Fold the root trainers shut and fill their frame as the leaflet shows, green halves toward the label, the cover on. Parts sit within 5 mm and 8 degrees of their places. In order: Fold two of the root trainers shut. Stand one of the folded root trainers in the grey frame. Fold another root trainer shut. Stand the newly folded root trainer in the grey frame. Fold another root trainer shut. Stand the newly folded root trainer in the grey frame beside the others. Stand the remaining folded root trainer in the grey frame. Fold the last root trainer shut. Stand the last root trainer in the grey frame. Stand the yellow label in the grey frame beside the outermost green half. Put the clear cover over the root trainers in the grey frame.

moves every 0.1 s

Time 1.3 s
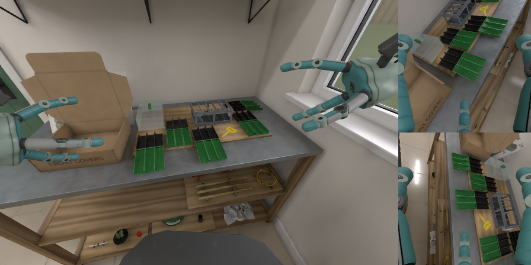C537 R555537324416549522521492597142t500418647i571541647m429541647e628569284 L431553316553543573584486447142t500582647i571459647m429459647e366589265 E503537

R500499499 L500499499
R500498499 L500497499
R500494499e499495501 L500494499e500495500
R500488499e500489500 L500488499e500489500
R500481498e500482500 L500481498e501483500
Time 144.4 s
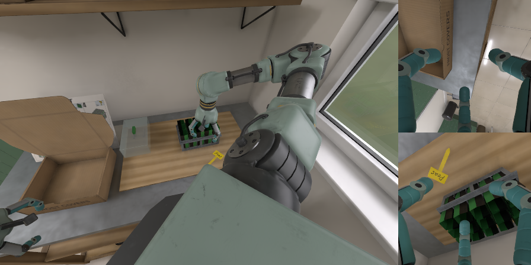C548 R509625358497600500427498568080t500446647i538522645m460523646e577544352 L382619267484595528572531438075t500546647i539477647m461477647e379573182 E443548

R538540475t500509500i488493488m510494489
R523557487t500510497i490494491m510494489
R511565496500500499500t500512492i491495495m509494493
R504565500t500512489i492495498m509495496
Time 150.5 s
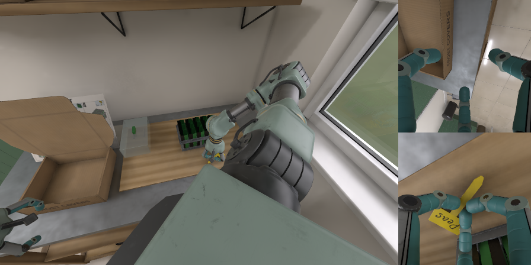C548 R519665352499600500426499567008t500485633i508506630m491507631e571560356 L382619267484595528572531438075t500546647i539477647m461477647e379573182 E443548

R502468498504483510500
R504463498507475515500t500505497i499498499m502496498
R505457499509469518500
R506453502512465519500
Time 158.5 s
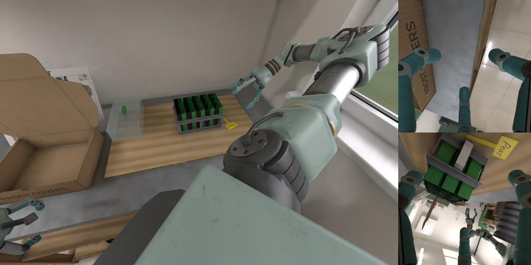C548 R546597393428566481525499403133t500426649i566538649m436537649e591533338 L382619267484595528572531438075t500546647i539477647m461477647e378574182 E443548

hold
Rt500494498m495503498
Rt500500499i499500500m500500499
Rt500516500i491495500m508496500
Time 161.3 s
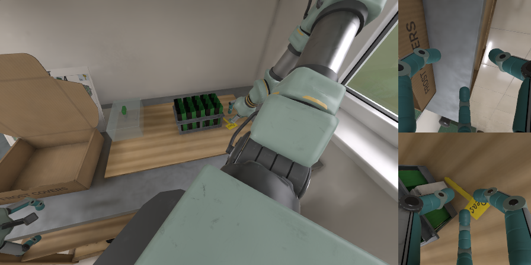C548 R542623385474588540549548427031t500476647i520511646m480511647e570505340 L382619267483595528572531438075t500546647i539477647m461477647e378573182 E443548

hold
hold
hold
R498503498500500501500
R494509497
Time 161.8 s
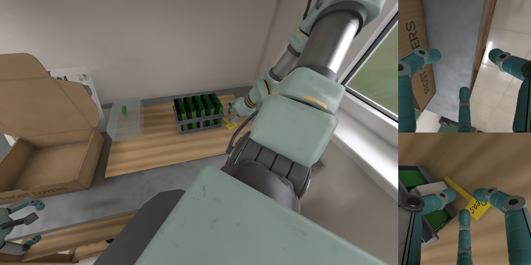C548 R541624385473588540549548427030t500477647i520511647m480512647e570505341 L382619267484595528572531438075t500546647i539477647m461477647e379574182 E443548

R492515496
R492517497
R495514498
R498509498
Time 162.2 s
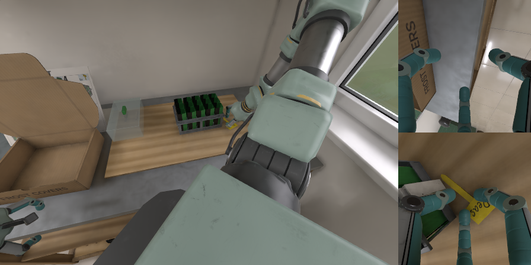C548 R539629384473588540548548427030t500477647i520511647m480512647e568509345 L382619267484595528572531438075t500546647i539477647m461477647e379574182 E443548

R501504498
hold
Ri500501500m500501500
Rm499502500
hold
R500499499
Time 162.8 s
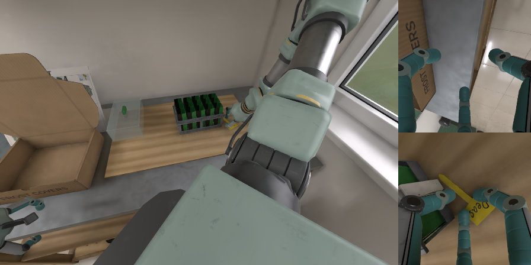C548 R539630384473588540548548427030t500477647i520511646m480511646e568511346 L382619267484595528572531438075t500546647i539477647m461477647e379574182 E443548

hold
R501499499500499500500i500502501m499503500
R503500500500497500500
R505500502500493500500
R508500503500490500500i501502501
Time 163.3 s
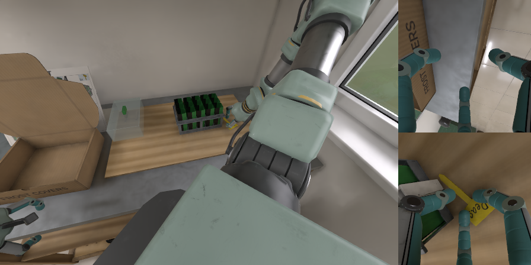C548 R540630385471588539552548429029t500477647i518511646m479512646e570511345 L382619267484595528572531438075t500546647i539477647m461477647e379574183 E443548

R511499504500486499500i503502501
R514500505499483499500i503503501
R517500506499479498500i503503501
R519500507499477498500i503503501m500502501
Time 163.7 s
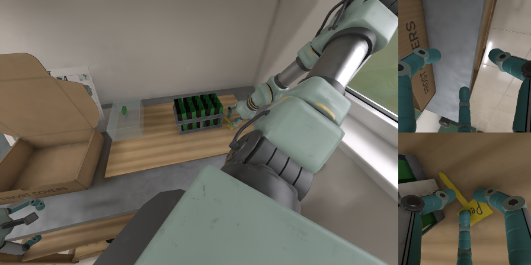C548 R544630387465588532565547440031t500477647i520512647m479512646e583516338 L382619267484595528572531438075t500546647i539477647m461477647e379574182 E443548

R520500506499476497500
R519500506498476497500i501500500
R519500506498476497500i499499500
R518499506498477498500i499499500
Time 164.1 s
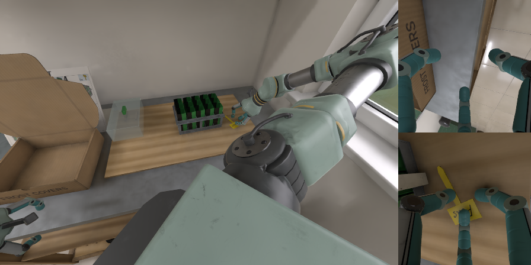C548 R550630389461590520580544459030t500477647i521512647m480511646e597530330 L382619267484595528572531438075t500546647i539477647m461477647e378574183 E443548

R518499506499477498500i499499500m499504502
R518499506500477498500
R519499506500476497500m498504502
R519500506500476497500
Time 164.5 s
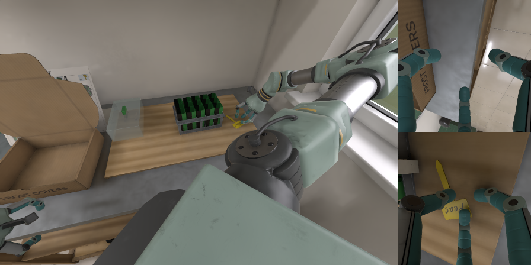C548 R555630391459591509589542482030t500477647i520512647m481511646e599537330 L382619267484595528572531438075t500546647i539477647m461477647e378574183 E443548

R519499506500476497500
R518499506500477497500
R517498505500479498500m498503501
R515498504501482498500
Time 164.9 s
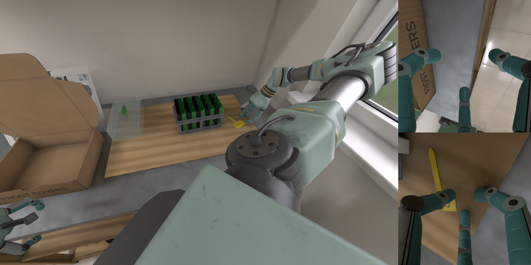C548 R561630392461592498592539505031t500477647i520512647m479512647e597540333 L382619267484595528572531438075t500546647i539477647m461477647e378574182 E443548

R513499503501485498500
R510498502501489498500
R506499501500493499500m500502500
R503499500500496500500
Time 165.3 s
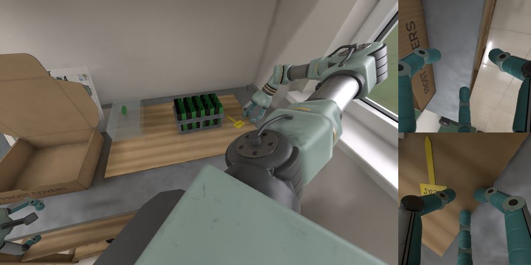C548 R564630393463593494591538516031t500477647i520512647m479513647e595541336 L382619267484595528572531438075t500546647i539477647m461477647e378574182 E443548

hold
hold
Rm500501500
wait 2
R501493499500499500500m501501500
R501489499m501501499
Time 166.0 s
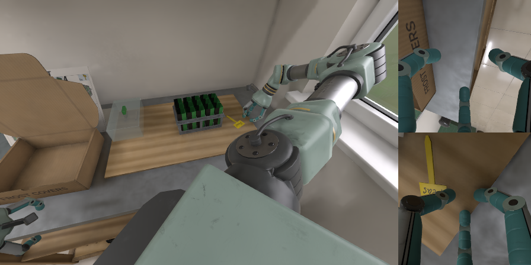C548 R564630393463592493591538518031t500477647i520512647m479513647e594541336 L382619267484595528572531438075t500546647i539477647m461477647e378574182 E443548

R498486498500504499500m501499500
R492488497500512499500
R486493495500522498500
R481496495499529497500m500499500
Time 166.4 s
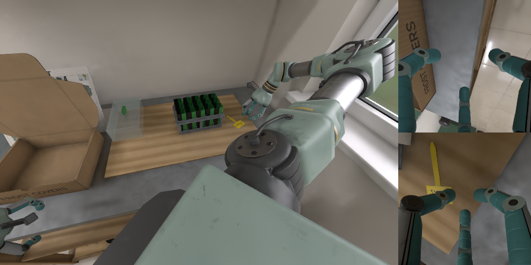C548 R562627393463593497593537508031t500477647i520512647m480512647e596538334 L382619267484595528572531438075t500546647i539477647m461477647e378574182 E443548

R479498494499534497500
R477499494499536497500
R476499494499537497500
R475498494499537496500e489477504
